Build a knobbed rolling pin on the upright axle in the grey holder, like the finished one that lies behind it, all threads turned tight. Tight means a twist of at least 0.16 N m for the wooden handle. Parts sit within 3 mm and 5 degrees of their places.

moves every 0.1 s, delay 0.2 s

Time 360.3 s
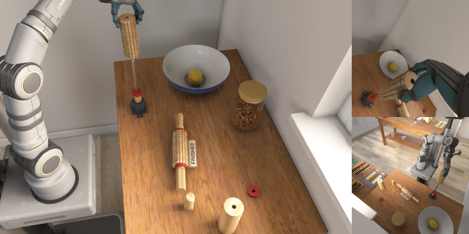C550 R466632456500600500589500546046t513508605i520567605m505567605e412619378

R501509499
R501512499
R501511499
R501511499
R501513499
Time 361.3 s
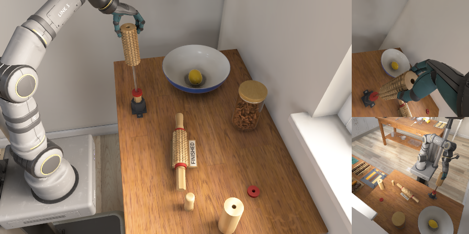C550 R466644457500600500589500546046t513508605i520567605m505567605e410618374

R501549498
R501546498
R500542499
R500537499
R500532499
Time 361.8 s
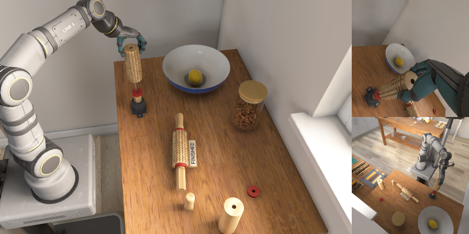C550 R466664457501600500589499546046t513508605i520567605m505567605e408618372

R501526499
R501520499
R501512499
hold
hold
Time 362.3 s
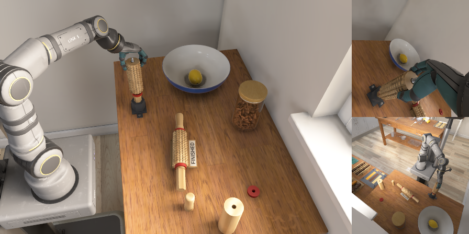C550 R466676457500600500589500546046t513508605i520567605m505567605e409618373

hold
Rt500516498i499492499m500493499
Rt500505500i500497500m500497500
Rt500499500i500501500m500501500
Rt500499500i500501500m500501500
R500500499t500499500i500502500m500502500
Rt500498500i500502500m500502500
Rt500495500i500507500m500507500
Rt500494500i500508500m500508500
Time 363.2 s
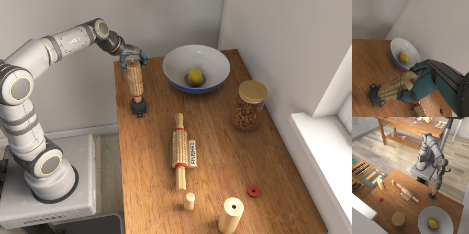C550 R466677456500600500589499546051t513506605i520569605m505570605e409618373

Rt500496500
hold
hold
hold
R501488499t500505500i500496500m500495500
R502478499
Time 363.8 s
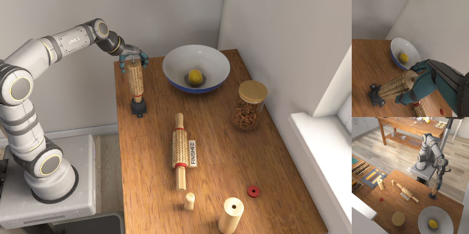C550 R466677456500600500589500546064t513501605i520577605m505577605e409618373

R503470498i500496500
R506472494500501500500t500503500
R515480485500503501500t500509500i499495500m500496499
R526490476500504500500t500501500i500499500m501500500
R536500467500505500500m500501500
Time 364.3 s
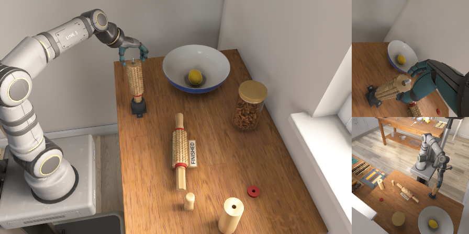C550 R467668455500600500589500545053t513507605i520572605m505572605e408618371

R542508461500506500500i500502500
R545513458500507500500m500501500
R547516457500507500500
R547518457500507500500t500499500
R547520456500507500500
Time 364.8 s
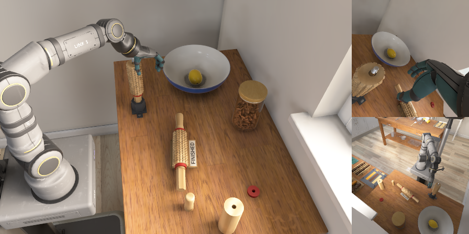C550 R484670440500600500593500537053t513507605i520572605m505573605e408618369

R547521456500507500500
R548522455500507500500
R548523455500507500500
R549523455500507500500
R548523455500507499500
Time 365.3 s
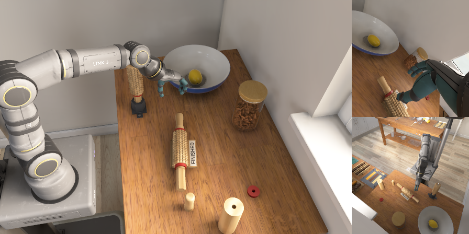C550 R504679422499600500596500527054t513506605i520572605m505573605e414618372

R549524455500507499500e528507513
R548524455500507499500
R548524456500507500500
R547524456500508500500
R546524456500507500500
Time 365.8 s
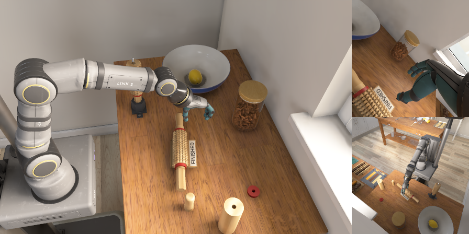C550 R524689404500600500598500518054t513506605i520572605m505573605e426622377

R545523457499507499500
R544523459500507499500
R543523460500507499500
R542523461500506499500
R541523462500506500500
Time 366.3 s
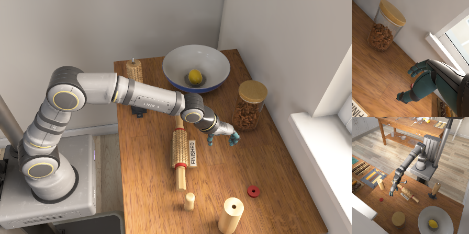C550 R543699386499600500600501507054t513506605i520572605m505573605e443630377

R540522463500506500500
R538522464500506499500
R536522465500505499500
R533521469500505499500
R528520473500504500500
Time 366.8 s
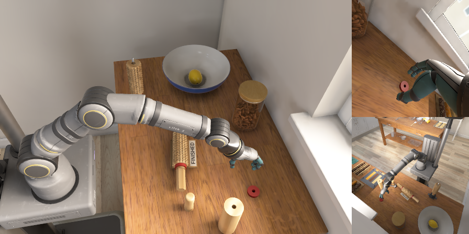C550 R560709371499600500600501499054t513506605i520572605m505573605e458643373

R519519481500503499500
R511517489
hold
R502505499
hold
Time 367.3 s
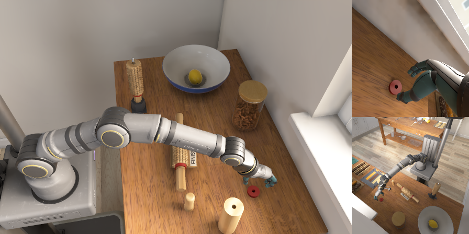C550 R568716364500600500600500495054t513506605i520572605m505573605e465654369

hold
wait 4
R499499500
hold
hold
hold
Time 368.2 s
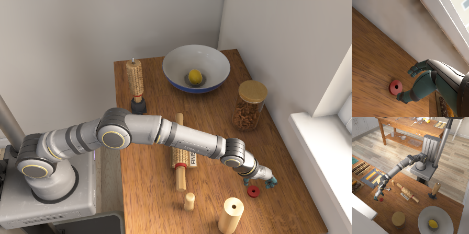C550 R568717364500600500600500495054t513506605i520572605m505573605e465654369

R500509499
R500519499
R500527499
R500528500
R500524500
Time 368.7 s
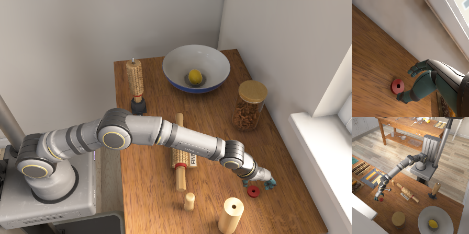C550 R568722364500600500600500495054t513506605i520572605m505573605e466656369

R499519500
R500511499
hold
hold
hold
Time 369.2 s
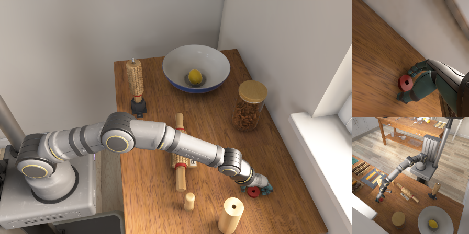C550 R568729364500600500600500495054t513506605i520572605m505573605e467659369

hold
Rt500504500i500495500m500495500
hold
Rt500504500i500495500m500495500
Rt500504500i500495500m500495500
Rt500504500i500495500m500495500
Rt500504500i500495500m500495500
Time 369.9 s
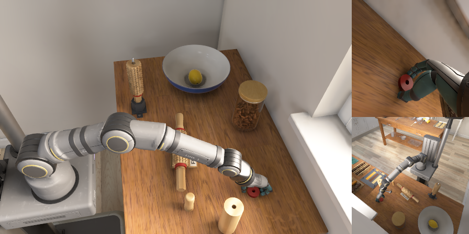C550 R568729364500600500600500495045t513510605i520567605m505568605e467659369

Rt500504500i500495500m500495500
Rt500504500i500495500m500495500
Rt500504500i500495500m500495500
Rt500501500i500499500m500499500
Rt500506499i500498499m500499499
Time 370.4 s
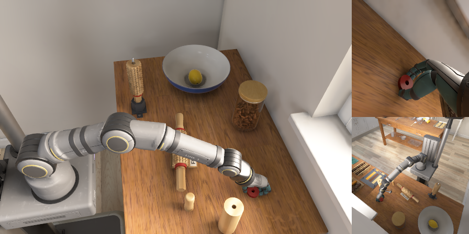C550 R568729364500600500600500495035t513513605i520561606m505561605e467659369

Rt501511498i500496499m500497499
Rt501514497i499494498m500495498
Rt501512498i499494499m500494498
Rt501512498i499493499m500493498
hold
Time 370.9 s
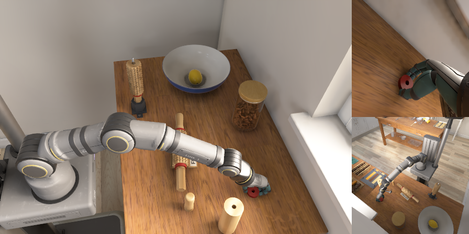C550 R568729364500600500600500495032t513516604i520561605m505561605e467659369

hold
hold
R499491500
R498482501
R493476506500499500500
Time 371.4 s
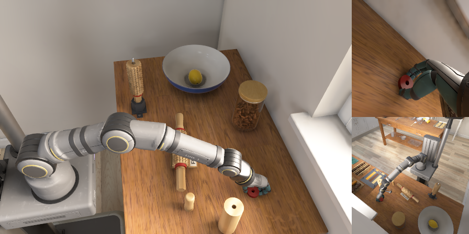C550 R568729364500600500600500495032t513515604i520560605m506560605e467659369

R485474513500498501500
R476472522500497501500
R468469530500496500500
R462468534500495500500
R460468537500494500500
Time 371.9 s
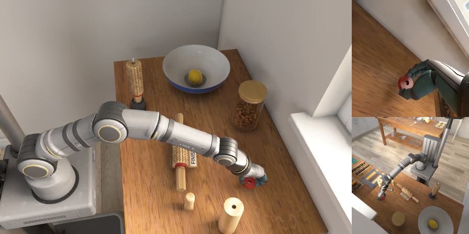C550 R561718370500600500600500498032t513515604i520560605m506560605e460647372

R458468538500493501500
R458468538500493501500
R457469539500493501500
R456469540500494501500
R456469540500494501500
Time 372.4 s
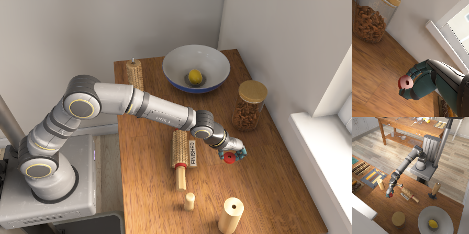C550 R544704386500600500600500507032t513515604i520560605m506560605e444631377

R456469540500494501500
R456468541500493500500
R455468541500493500500
R454468541500493501500
R455469541500493501500
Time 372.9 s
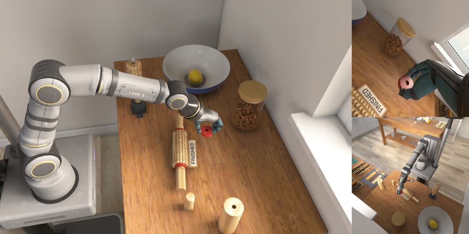C550 R525691403501600500599499517032t513515604i520560605m506560605e427622377

R455469542500493501500
R455470541500493501500
R456470541501493500500
R457470540501494500500
R458470539500494500500
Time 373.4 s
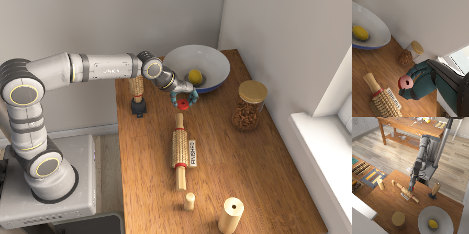C550 R506679421500600500596500526032t513515604i520560605m506560605e414618372

R458471539500494501500
R459472538500494501500
R460473537500494501500
R461473536500494500500
R461474535500494500500
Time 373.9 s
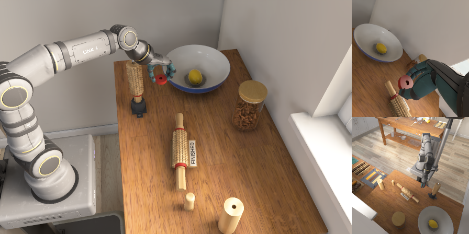C550 R488667437500600500594500535032t513515604i520560605m506560605e409618369

R463476534500494500500
R464477533500494501500
R468480530500495501500
R472483526500495500500
R480491519
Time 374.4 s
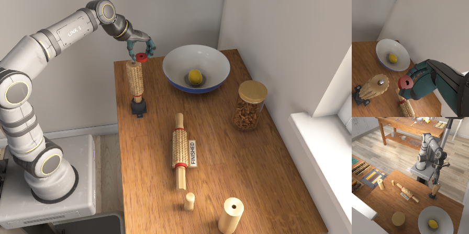C550 R472656451500600500591500542032t513515604i520560605m506560605e409618371

R487498511
R495501505501499501500
hold
hold
R501500499
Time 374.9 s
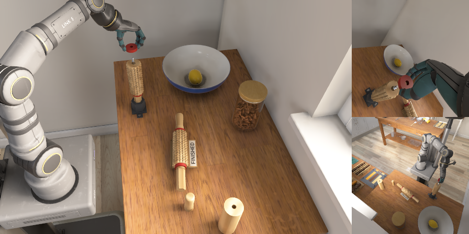C550 R466655457500600500589500545032t513515604i520560605m506560605e409618373

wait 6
R502500498
hold
hold
hold
hold
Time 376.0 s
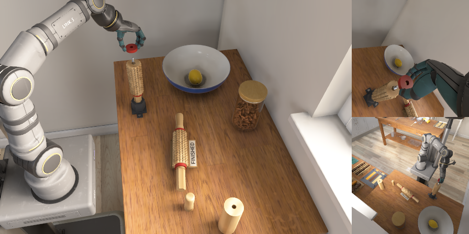C550 R466655457500600500589500545032t513515604i520560605m506560605e409618373

R501507499
R501515499
R501519499
R500517499
R500514499
R501512499
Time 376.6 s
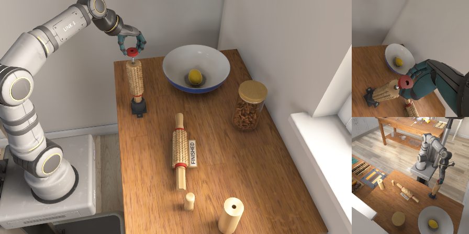C550 R466660457500600500589500545032t513515604i520560605m506560605e409618372

R501512499
R501511499
R501511499
R501511499
R501512499
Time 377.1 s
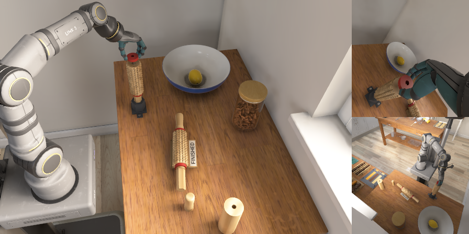C550 R466665457500600500589500545032t513515604i520560605m506560605e409618372

R501512499
R501508499
hold
R501501499
hold
